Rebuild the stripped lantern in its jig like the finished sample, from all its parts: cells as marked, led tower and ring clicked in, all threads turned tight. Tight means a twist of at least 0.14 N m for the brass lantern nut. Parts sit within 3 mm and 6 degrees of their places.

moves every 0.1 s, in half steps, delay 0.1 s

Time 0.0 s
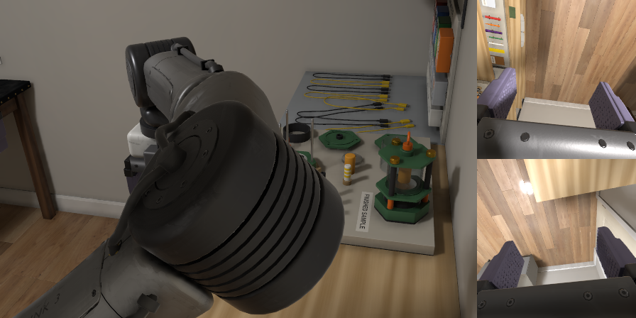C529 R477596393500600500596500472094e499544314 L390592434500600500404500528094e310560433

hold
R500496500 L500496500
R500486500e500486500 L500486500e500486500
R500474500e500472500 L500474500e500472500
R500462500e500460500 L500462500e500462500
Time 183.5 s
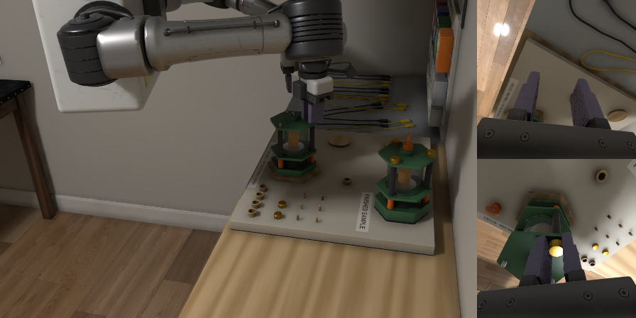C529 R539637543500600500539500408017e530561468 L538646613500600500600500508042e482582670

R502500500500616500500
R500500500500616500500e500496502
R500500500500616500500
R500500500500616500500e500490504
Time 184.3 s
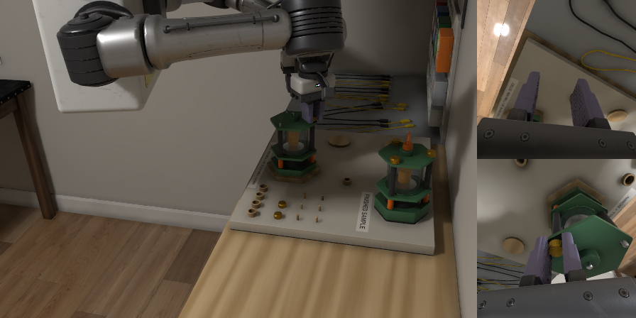C529 R539637544500600500405500467017e529559469 L538646613500600500600500508042e482582670

R500500500500504500500
hold
hold
R500500500500492500500
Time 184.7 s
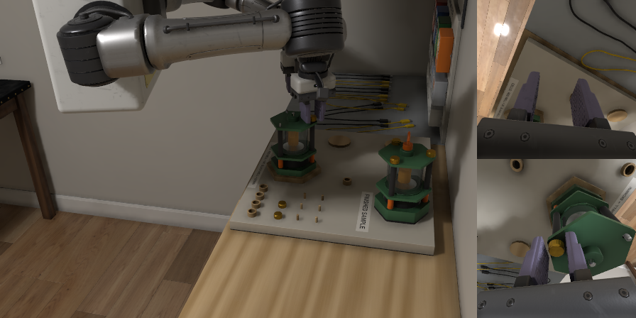C529 R539637544500600500404500472025e529559469 L538646613500600500600500508042e482582670

R500500500500452500500e500494504
R500500500500408500500
R500500500500386500500
R500500498500382500500e500506496
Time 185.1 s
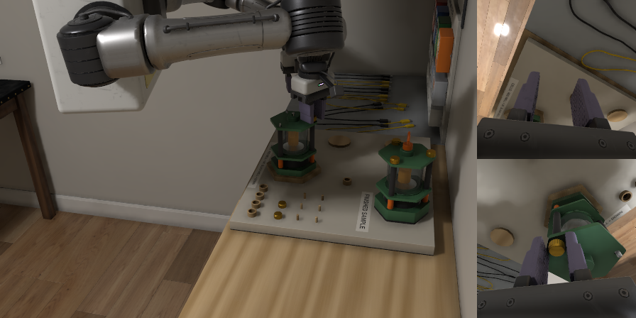C529 R539637544500600500425500433025e529559469 L538646613500600500600500508042e482582670

R500500500500380500500
R500498500500380500500
R500500500500382500500e500502500
R500500500500382500500
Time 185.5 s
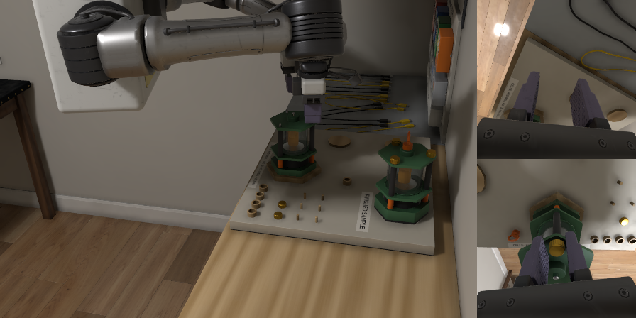C529 R539637543500600500503500400025e530561468 L538646613500600500600500508042e482582670

R500500500500380500500
R500500500500380500500e500504498
R500500500500382500500
R500500500500382500500e500502500
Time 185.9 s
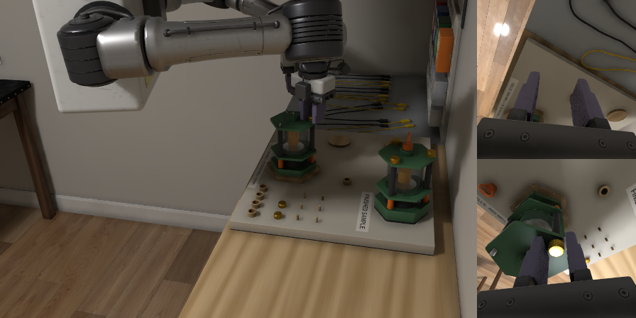C529 R539637543500600500578500438025e530562468 L538645613500600500600500508042e482582670

R500500500500382500500
R500500500500380500500e500500500
R500500500500380500500
R500500500500382500500
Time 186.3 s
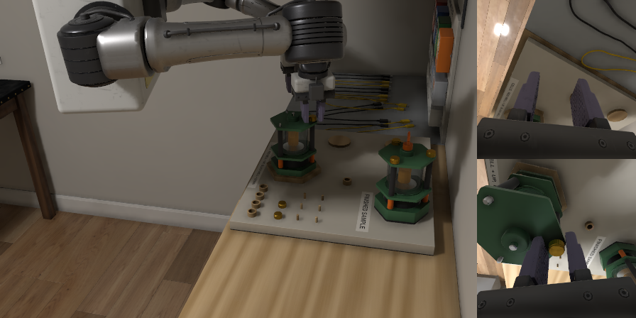C529 R539637543500600500598500520025e530562468 L538645613500600500600500508042e482582670

R500500500500382500500e500502500
R500498500500380500500
R500498500500380500500e500500500
R500500500500382500500
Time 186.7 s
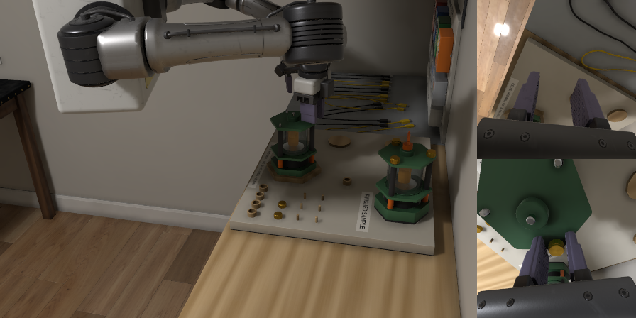C529 R539637543500600500548500588025e530563467 L538646613500600500600500508042e482582670

R500500500500382500500e500500500
R500500500500382500500
R502500500500382500500e500502500
R500502500500380500487
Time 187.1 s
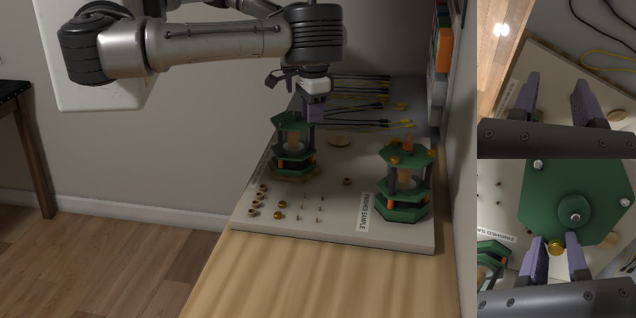C529 R539637543500600500464500593025e530563467 L538645613500600500600500508042e482582670

R500500500500380500500e500500500
R500500500502390500500
R500500500502430500500
R500500500500472500500
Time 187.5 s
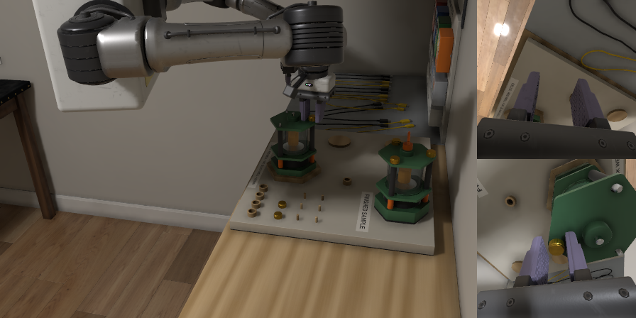C529 R540637543500600500408500538023e530564467 L538646613500600500600500508042e482581670

hold
hold
R500500500500502500494
hold
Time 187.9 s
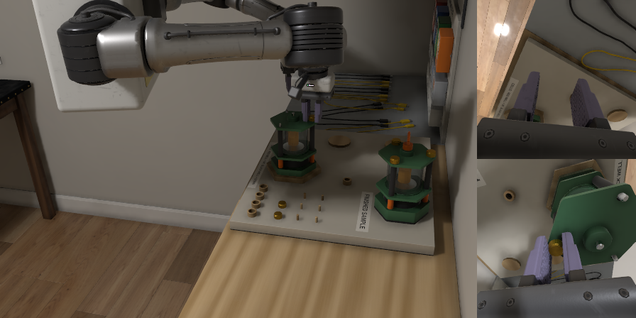C529 R539637543500600500406500533018e530564467 L538646613500600500600500508042e482581670

hold
R500500500500548500500e500494502
R500500500500596500500
R500500500500616500500e500496502
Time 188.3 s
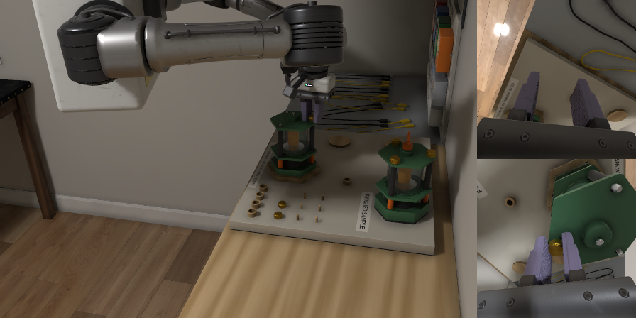C529 R540637543500600500416500554018e530564467 L538646613500600500600500508042e482582670

R500500500500618500500
R500500500500620500500e500494502
R500500500500620500500
R500500500500618500500
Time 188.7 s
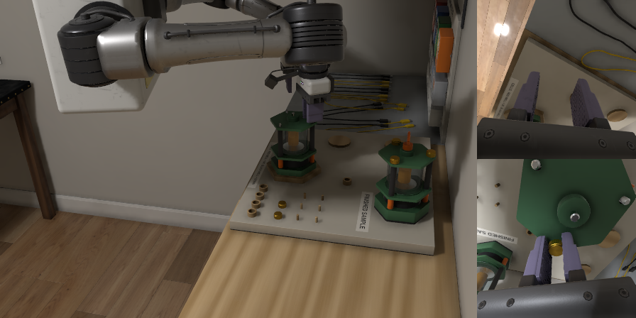C529 R540637543500600500487500599017e530563467 L538645613500600500600500508042e482582670

R500500500500618500500e500500500
R500500500500618500500
R500500500500620500500e500494502
R500500500500620500500
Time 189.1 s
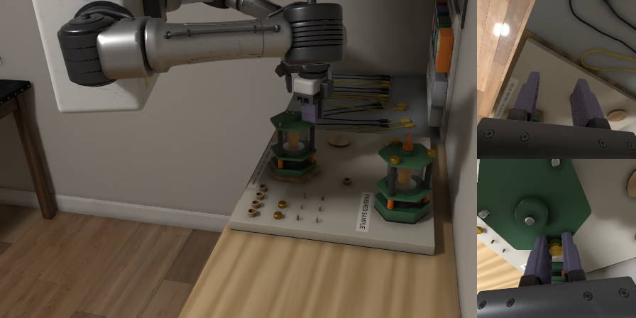C529 R540637543500600500567500574017e530563467 L538646613500600500600500508042e482582670

R500500500500618500500e500494502
R500500500500618500500
R500500500500620500500e500496502
R500500500500620500500
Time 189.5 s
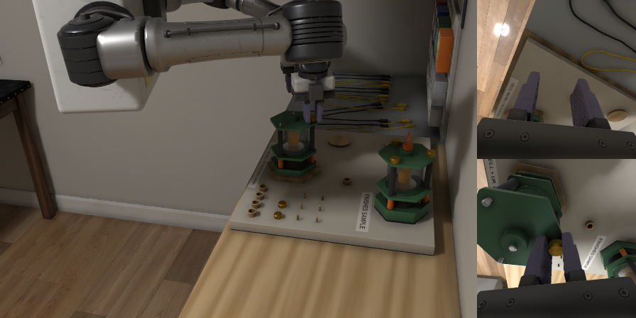C529 R539637543500600500600500496017e530562468 L538646613500600500600500508042e482582670

R500500500500618500500e500494502
R500500500500618500500
R500500500500618500500e500494502
R500500500500620500500
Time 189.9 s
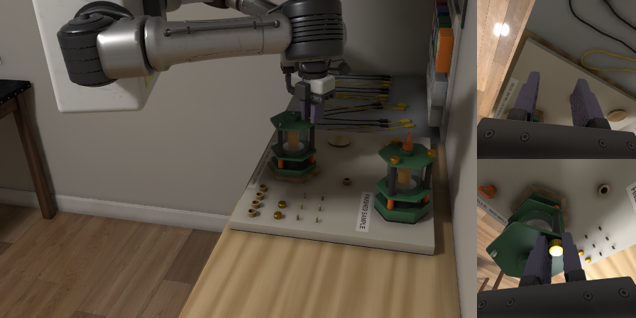C529 R539637543500600500562500421017e530561468 L538645613500600500600500508042e482582670

R500500500500620500500e500494502
R500500500500618500500
R500500500500618500500
R500500500500618500500e500496502
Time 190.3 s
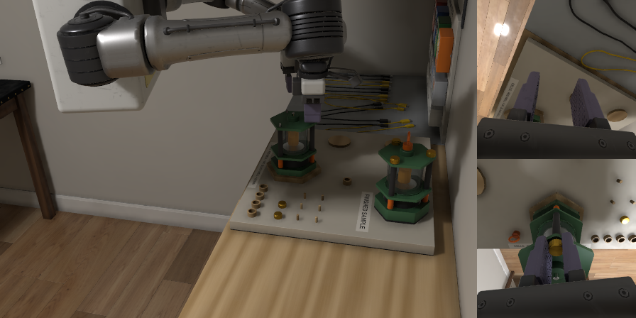C529 R539637543500600500480500402017e530561468 L538646613500600500600500508042e482582670

R500500500500618500500
R500500500500618500500e500492504
R500500500500612500510
R500500500500572500508
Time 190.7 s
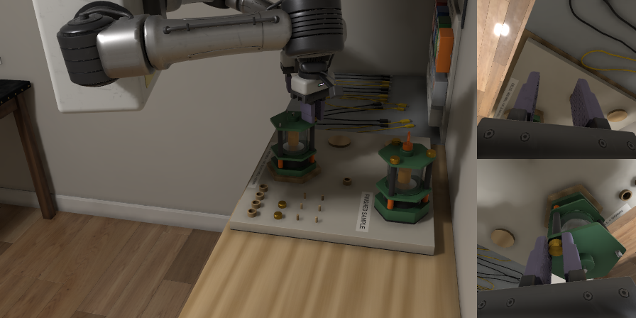C529 R539637543500600500412500452017e529560469 L538646613500600500600500508042e482582670

hold
R500500500500504500500
R500500500500492500500
R500500500500452500500e500494504
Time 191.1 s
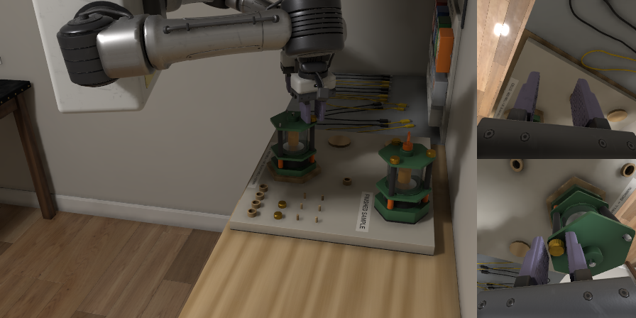C529 R539637543500600500404500472025e529559469 L538646613500600500600500508042e482582670

R500500500500408500500
R500500500500386500500
R500500498500382500500
R500500500500380500500e500504498
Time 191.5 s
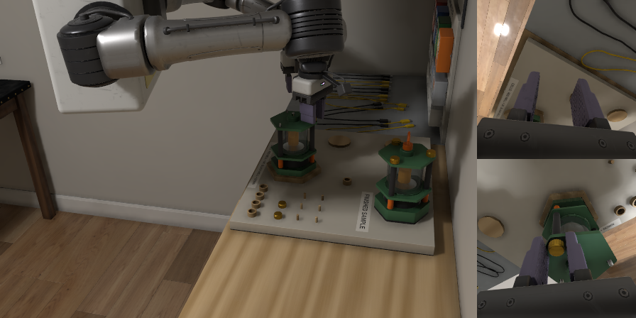C529 R539637543500600500442500419025e529560469 L538646613500600500600500508042e482582670

R500500500500380500500
R500500500500380500500e500500500
R500500500500382500500
R500498500500382500500
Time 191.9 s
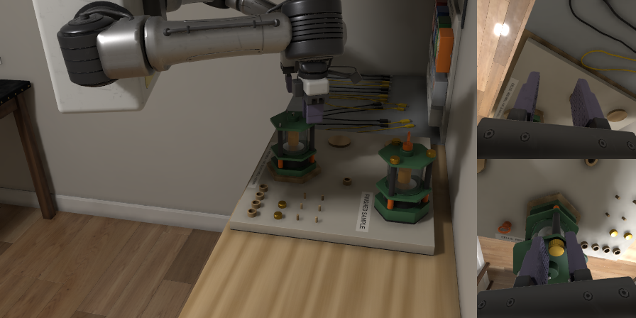C529 R539637543500600500525500403025e529561468 L538646613500600500600500508042e482582670

R500500500500382500500e500504498
R500500500500380500500
R500500502500380500500e500498502
R500500500500382500500
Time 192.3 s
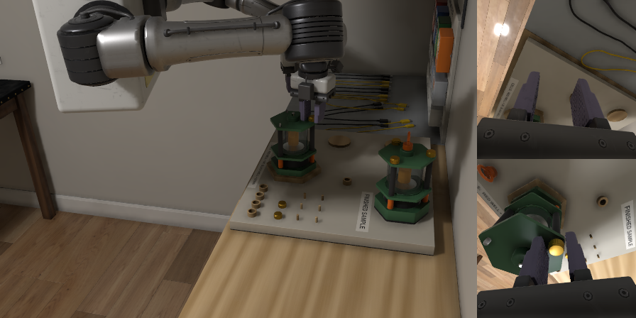C529 R539637543500600500590500457025e530562468 L538646613500600500600500508042e482582670

R500498500500382500500
R500500500500382500500e500504498
R500500500500382500500
R500500500500380500500e500502500
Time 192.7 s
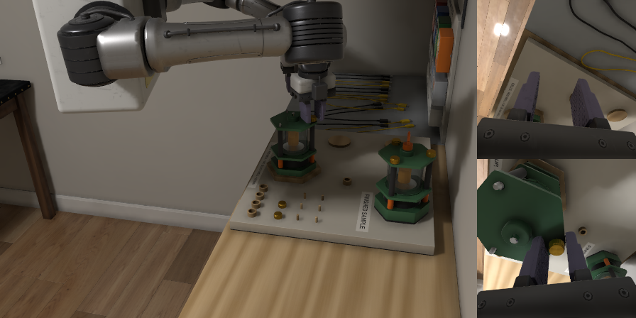C529 R539637543500600500591500540025e530563467 L538645613500600500600500508042e482582670

R500500500500380500500
R500500500500382500500e500500500
R500500500500382500500
R502500500500382500500e500496502
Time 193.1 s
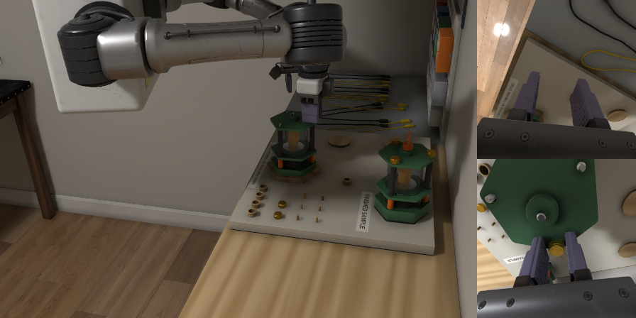C529 R539637543500600500528500596025e530563467 L538645613500600500600500508042e482582670

R500500500500380500500
R500498500500380500500
R500500500500382500487e500502500
R500500500500382500500
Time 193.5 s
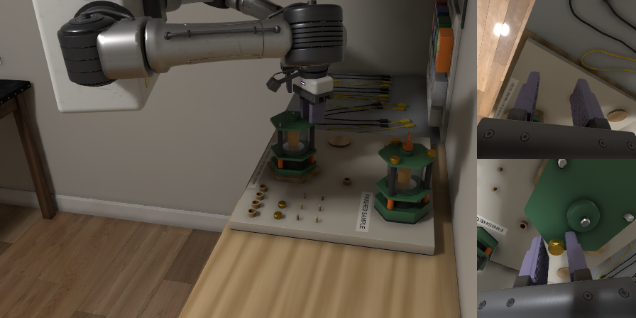C529 R539637543500600500444500583025e530564467 L538646613500600500600500508042e482582670

R500500500500388500500
R500500500500430500500
R500500500502474500500
hold
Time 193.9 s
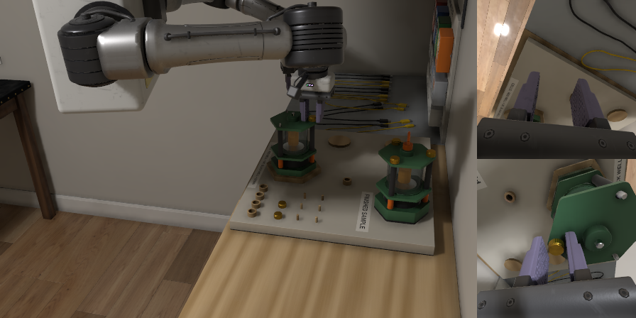C529 R539637544500600500406500534025e530564467 L538646613500600500600500508042e482582670

hold
hold
hold
R500500500500548500494e500494502
R500500500500596500500
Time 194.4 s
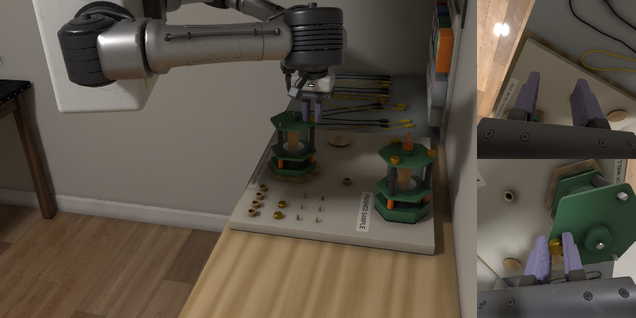C529 R539637543500600501406500534018e530564467 L538646613500600500600500508042e482582670

R500500500500616502500e500496502
R500500500500618502500
R500500500498620500500e500496502
R500500500498620500500
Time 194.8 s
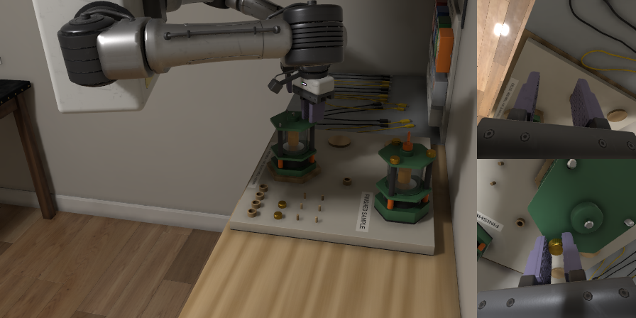C529 R540637543500600500456499590018e530564467 L538646613500600500600500508042e482582670

R500500500500620500500e500494502
R500500500500618500500
R500500500500618500500
R500500500500618500500e500496502
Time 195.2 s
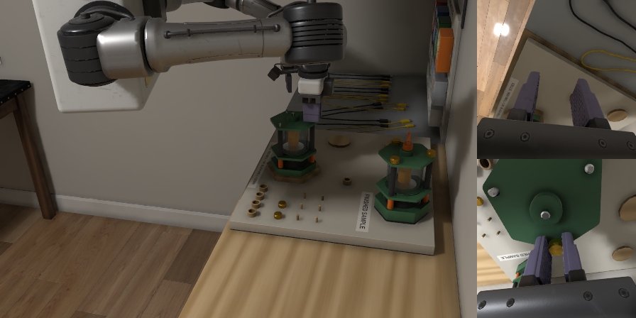C529 R540637543500600500540500592018e530563467 L538645613500600500600500508042e482582670

R500500500500618500500
R500500500500620500500e500494502
R500500500500620500500
R500500500500620500500e500498500
